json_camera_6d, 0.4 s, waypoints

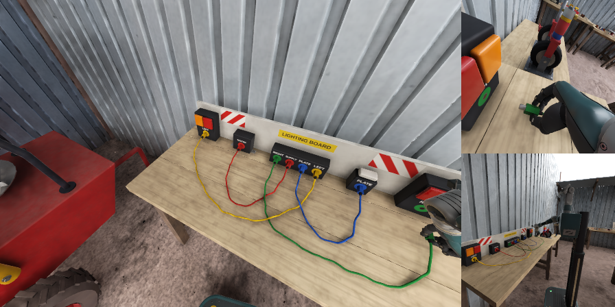R 655 275 538, 9 51 85, 78 50 -38, 14, tips 16 32 124, 24 62 125, 6 60 123, -10 43 56, -22 42 51. Base. Camera 620, 0 -70 -71
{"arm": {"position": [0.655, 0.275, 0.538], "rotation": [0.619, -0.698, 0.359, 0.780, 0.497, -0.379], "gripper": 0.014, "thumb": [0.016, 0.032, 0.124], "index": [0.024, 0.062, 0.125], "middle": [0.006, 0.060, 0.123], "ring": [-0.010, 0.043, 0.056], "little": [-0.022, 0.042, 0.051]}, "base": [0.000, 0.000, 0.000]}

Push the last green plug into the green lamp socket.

{"arm": {"position": [0.664, 0.264, 0.549], "rotation": [0.619, -0.698, 0.361, 0.781, 0.497, -0.378], "gripper": 0.000, "thumb": [0.017, 0.047, 0.119], "index": [0.022, 0.051, 0.122], "middle": [0.006, 0.056, 0.122], "ring": [-0.010, 0.043, 0.056], "little": [-0.021, 0.041, 0.051]}, "base": [0.000, 0.000, 0.000]}
